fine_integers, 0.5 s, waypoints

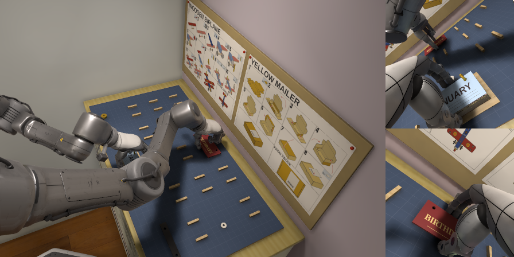R 766 -8 25, 0 0 -100, 99 -16 0, 55, tips 13 15 134, 26 86 135, 7 85 136, -11 44 68. L 475 35 46, 0 1 -100, -99 16 0, 66, tips 12 -10 134, 25 -92 136, 7 -92 135, -11 -44 71. Base. Camera 223 -576 868, 45 55 -70, 81 -58 7
76611,-827,2533,-23876,-20405,-59,5455,1269,1472,13413,2569,8552,13535,684,8543,13556,-1071,4359,6799,47462,3459,4607,-20298,23892,93,6570,1191,-999,13421,2540,-9181,13553,670,-9198,13530,-1093,-4355,7082,0,0,0

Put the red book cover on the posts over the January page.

76619,-828,2525,-23877,-20405,-56,5230,1269,1625,13413,2563,8490,13529,683,8394,13541,-1071,4360,6885,49887,8101,8559,-20298,23889,83,6581,1152,-971,13417,2537,-9203,13553,665,-9221,13533,-1093,-4354,7048,10,6,4
